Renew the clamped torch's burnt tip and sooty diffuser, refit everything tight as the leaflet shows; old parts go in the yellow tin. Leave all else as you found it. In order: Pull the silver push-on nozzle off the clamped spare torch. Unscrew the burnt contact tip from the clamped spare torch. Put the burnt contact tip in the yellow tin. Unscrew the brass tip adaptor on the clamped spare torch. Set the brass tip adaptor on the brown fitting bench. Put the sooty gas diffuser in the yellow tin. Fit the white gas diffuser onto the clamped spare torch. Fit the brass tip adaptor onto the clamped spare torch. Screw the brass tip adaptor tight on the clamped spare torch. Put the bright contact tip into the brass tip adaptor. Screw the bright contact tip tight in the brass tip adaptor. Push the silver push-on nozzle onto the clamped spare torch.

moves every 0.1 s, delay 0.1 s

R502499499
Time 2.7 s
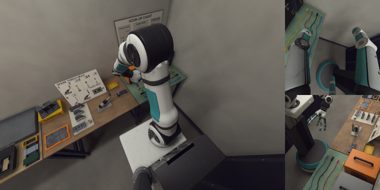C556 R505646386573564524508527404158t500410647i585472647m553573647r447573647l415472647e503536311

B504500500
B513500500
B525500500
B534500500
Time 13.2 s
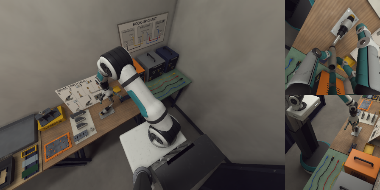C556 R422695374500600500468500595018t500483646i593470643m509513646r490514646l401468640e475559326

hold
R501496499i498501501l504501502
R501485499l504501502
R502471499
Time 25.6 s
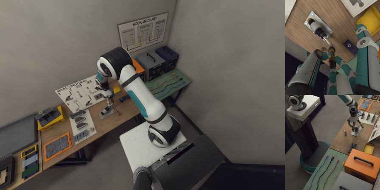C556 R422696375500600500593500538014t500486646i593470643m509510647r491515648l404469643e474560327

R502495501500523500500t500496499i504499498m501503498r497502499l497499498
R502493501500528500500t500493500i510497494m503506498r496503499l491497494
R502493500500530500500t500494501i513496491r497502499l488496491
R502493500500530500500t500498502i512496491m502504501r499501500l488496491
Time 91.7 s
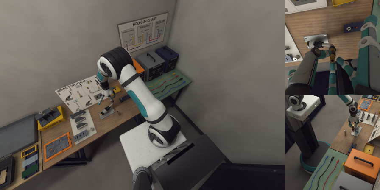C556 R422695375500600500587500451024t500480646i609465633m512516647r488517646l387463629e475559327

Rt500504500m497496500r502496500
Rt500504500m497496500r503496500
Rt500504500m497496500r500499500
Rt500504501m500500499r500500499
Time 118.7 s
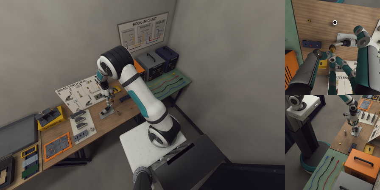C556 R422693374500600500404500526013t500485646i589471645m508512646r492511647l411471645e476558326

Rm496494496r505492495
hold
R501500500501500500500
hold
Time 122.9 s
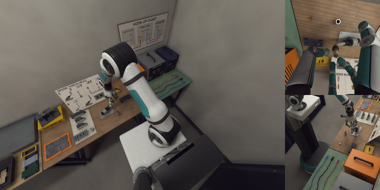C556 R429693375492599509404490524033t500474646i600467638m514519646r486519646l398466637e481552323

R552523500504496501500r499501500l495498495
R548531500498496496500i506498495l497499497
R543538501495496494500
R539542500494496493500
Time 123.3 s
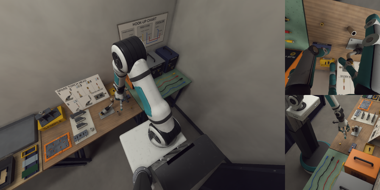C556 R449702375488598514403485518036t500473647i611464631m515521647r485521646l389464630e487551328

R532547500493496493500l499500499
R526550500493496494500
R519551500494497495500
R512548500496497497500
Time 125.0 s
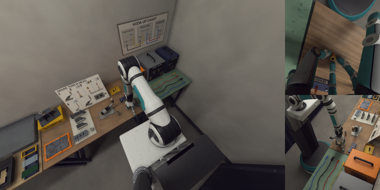C556 R467746374500600500400500490024t500480647i613463629m512516647r488517647l387463629e481585351

Rt500505500m497495500r503496500
Rt500505500m497495500r503496500
Rt500501500m499499499r503496500
Rr503495500
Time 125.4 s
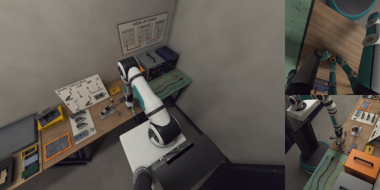C556 R466747374500600500401500490014t500485647i613463629m509512648r491512647l387463629e481586351

Rt500500499r503495499
Rt500503499m498497499r501499499
Rt500509496i498501502m495493497r503496497l502501502
Rt500514492i494502505m493489493r506493494l504501504
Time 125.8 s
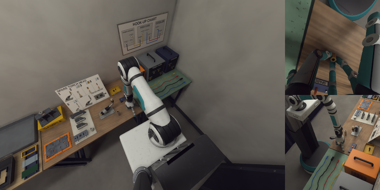C556 R466747374500600500400500490012t500484647i613463629m509512647r493509647l387463629e481586351

Rt500514491m492488492r507491493l506502505
Rt500514492i494502505m492487492l506502505
R501496499500499500500i494502505m492487492r506491494l506502505
R501485499500496500500i494502505m492487491l506502505
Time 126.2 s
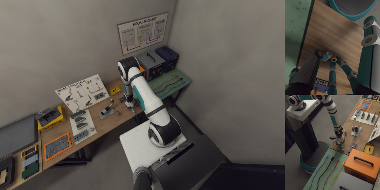C556 R466747374500600500400500490008t500487646i607465634m508512647r494508646l393465634e481586351

R500471500500490500500i494502504l506502504
R497456500501480501500i494502504l506502504
R494447499502470501500i493502504r506492494l506502504
R490445499505464502500t500515491i493502504m492486491l507502504
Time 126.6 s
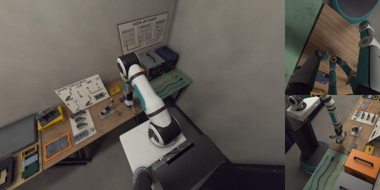C556 R466735374499600501403500474008t500487646i600468640m508511647r494508646l400467639e483576347

R487448499507461502500i494502504r507491494l507502504
R483452499508460502500i495502503l506502503
R479455499508460501500l505502503
R476459498509460500500i499500500
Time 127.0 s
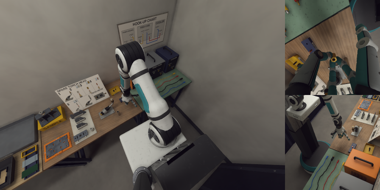C556 R459713375494599509433503426008t500487646i593470644m508511647r495508646l407470643e487557335

R473461498509460500500i499500500
R469464499508460499500
R464466499507460497500i498501501
R457470500503461494500
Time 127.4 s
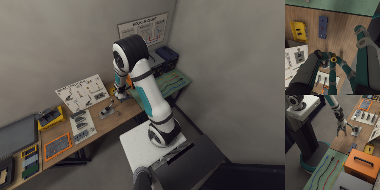C556 R445694374486598517494516401008t500487646i590471645m508511647r495508646l411471645e489546322

R452476500497463491500
R455490500493469489500
R462503500491476489500
R478513500493485492500
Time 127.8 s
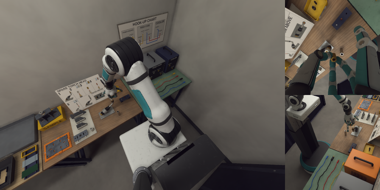C556 R427687374492599508540511409008t500487646i589471645m508511647r495508646l411471645e482550321

R493516500496493496500
R501511499498497499500
R502503499
hold
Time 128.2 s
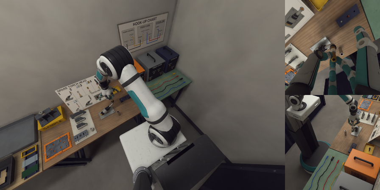C556 R422693374500600500554500416008t500487646i589471645m508511647r495508646l411471645e476558325

hold
R501500500
R501501500t501515491m491485490r506492494
R502501500
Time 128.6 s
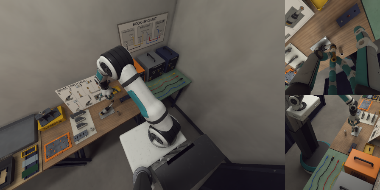C556 R421693374500600500554500416008t500487646i589471645m508511647r495508646l411471645e475558326

R502501499
R502502499
R501502499
R501501500
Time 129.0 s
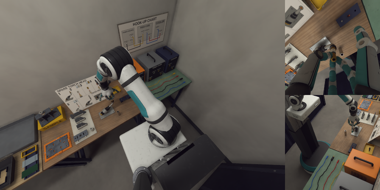C556 R422695374500600500554500416008t500487646i589471645m508511647r495508646l411471645e475559326

R501502500
R502502500
R502502500
R502502501t501515491
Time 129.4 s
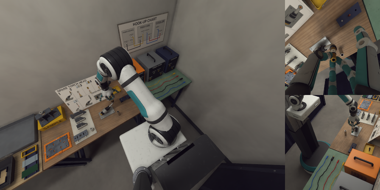C556 R422696374500600500554500416008t500487646i589471645m508511647r495508646l411471645e475559326

R502504501t501515491
R501499500t501515491
Rt501514491
Rt501515491
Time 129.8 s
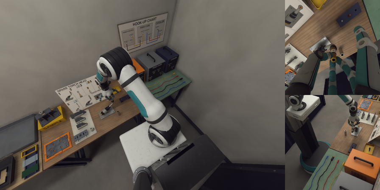C556 R421696374500600500554500416008t500487646i589471645m508511647r495508646l411471645e474559326

R502499500t501515491
Rt501514491
Rt501515491
R502499501t501515491m492484489
R502500501500502500500t501515491
R502501501500504500500t502515491
R502501501501512500500t502514491
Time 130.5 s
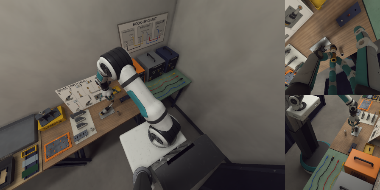C556 R422696374500600500553500415008t500487646i589471645m508511647r495508646l411471645e474559327

R501501501501523500500t502514491
R501501502500536501500t502514491
R501501502500546501500t502514491m491484489
R501501502500551500500t502514492
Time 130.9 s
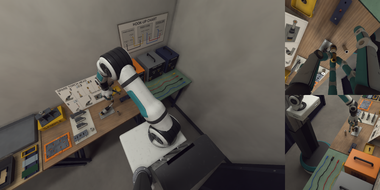C556 R421696374500600500515500401008t500488646i589471645m508511646r495508646l411471645e474560327

R501501502500553500500t502514492
R501501502500553500500t502514491
R502501502500553500500t502514491
R502501502500553500500t502514491
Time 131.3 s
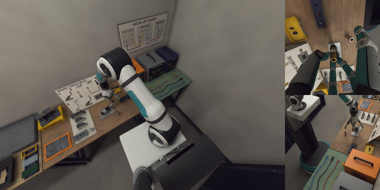C556 R421696375500600500434500425008t500487646i589471645m509511646r496508645l411471645e474560327

R503501502500553500500t502514492r504492495
R503501501500553501500t502515491m489485489
R503501501500553501500t502515491
R503501501500553500500t502515491
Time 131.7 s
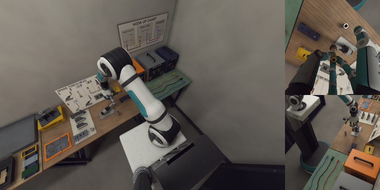C556 R421696376500600500401500484008t500487646i589471645m510510646r496508645l411471645e474560327

R503501500500553500500t502515491m488486489
R503501500500553500500t502515491
R503501499500554500500t502515491
R502501499500554500500t502515491
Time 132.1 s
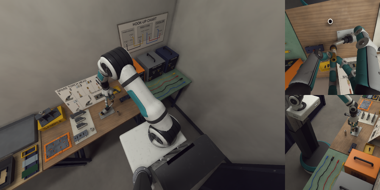C556 R422696376500600500425500566008t500487646i589471645m509510646r496507645l411471645e474560327

R502501499500553501500t502515491m488486489r504493496
R502501499500553501500t502515491
R501501499500553500500t503516491r504494496
R501501499500553500500t503516491
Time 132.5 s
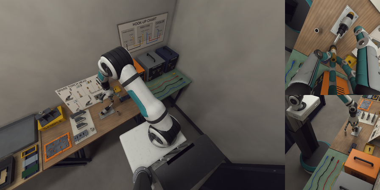C556 R423696375500600500494500600008t500487646i589471645m508510646r495507646l411471645e474560328

R501501498501553500500t503516491
R501501498501553500500t503516491
R500501499500553501500t503516491
R500501499500553501500t503516490
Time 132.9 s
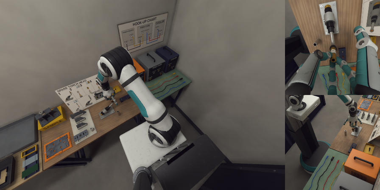C556 R423696374500600500558500581008t500487646i589471645m507511646r494508646l411471645e475559327

R500501499500553500500t503515491r505493495
R500501499500553500500t502515491
R500501500500553500500t502515491m491484490
R499501500500553500500t502515490
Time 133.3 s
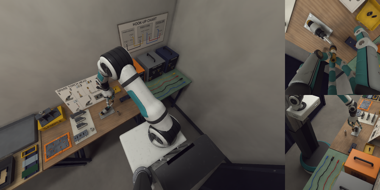C556 R423696374500600500599500517008t500487646i589471645m507511646r494508646l411471645e475559327

R499500500500548500500t502515490
R500500500500538500500t502515491
R500499500501525500500t502515491m491483489
R501497500501512500500t502515491
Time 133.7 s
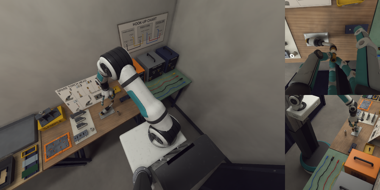C556 R422696374500600500590500456008t500487646i589471645m507512646r494508646l411471645e474559327

R501496500t502515491
Rt502515491r505493495
Rt502515491
Rt502515491m491483488
Rt502515491
R502499499t502515491
Rt502515491r505494495
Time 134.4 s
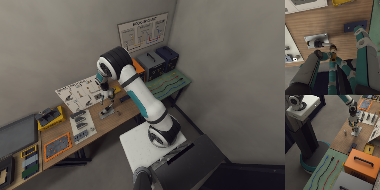C556 R422696373500600500587500450008t500487646i589471645m507511647r494508646l411471645e475559326

Rt502515490
Rt502516491r505494496
Rt502516490
Rt502515491
Rt502516490m491483488
Rt502516490
Rt501511494m493488492r503496497
R501498500t500503498m498496498r501499499
R501497501500499500500t500499500m500501500r500501500
hold
R501498500500497500500t500499500m500500499r500501500
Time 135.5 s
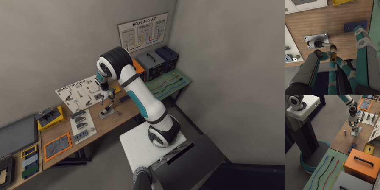C556 R422696373500600501587500451012t500485647i589471645m508513647r493509646l411471645e475559326

R501498500500487500500m501500499r500500499
R501498500500475500500t500497499m502502499r498502499
R501499501500461501500t500496500i509497495m504503500r496506500l491497495
R502499501500451501500i513495492r495507500l487496492
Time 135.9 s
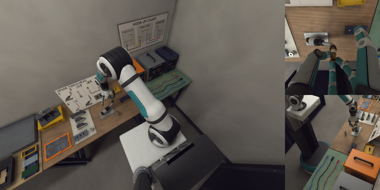C556 R422695373500600500595500469014t500484646i589471645m509514647r492510646l411471645e475559326

R502499501500448500500i516495490m503501499r496507500l483494489
R502499501500448500500i513496491m501500500r498503500l487496491
R502499501500447500500i510497492m500499500r500500501l490496492
R502499501500447500500i507497494l494498494
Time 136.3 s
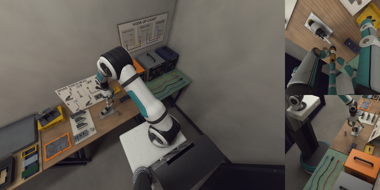C556 R422695374500600500591500542025t500481647i605466636m512516646r488517646l394466635e475559326

R501499501500447500500i505498496
R501500500500447500500m499500500r501499500
R502500499500447500500i501500499l498499498
R502499499500448500500
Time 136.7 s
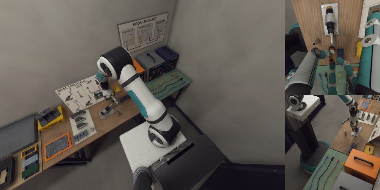C556 R422695375500600500524500597023t500481647i613463629m512516646r488516647l388464630e475559326

R502499500500448500500
R501499500500447500500i503499497
R501499499500447500500
R501499499500447500500i503499497
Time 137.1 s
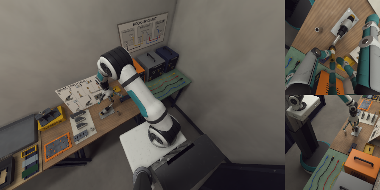C556 R422696375500600500457500590023t500481647i611464631m511516646r489516647l387463629e475559327

R502499499500447500500
R502499500500447500500
R502499500500447500500
R501499500500448500500
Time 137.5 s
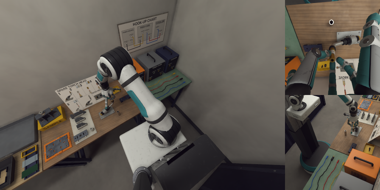C556 R422695375500600500403500523023t500481647i612464630m511516646r489516647l387463629e475559327

R501499499500448500500
R501499499500447500500
R502499499500447500500
R502499500500447501500
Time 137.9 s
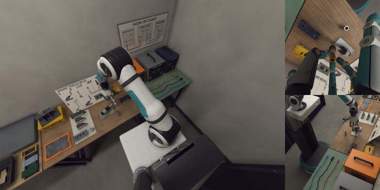C556 R422696374500600500415500447023t500481647i612464630m511516646r489516647l387463629e475559327

R502499500500447501500
R502499500501447500500
R501499499501447500500
R501499499500448500500
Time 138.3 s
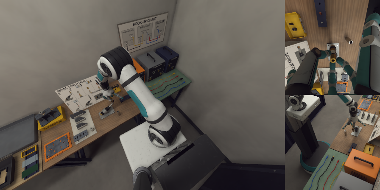C556 R422696375500600501478501402023t500481647i612464630m511516646r489516647l387463629e475559326

R501499500500448500500
R502499500500456500500
R502499499500466500500
R502499499500480500500
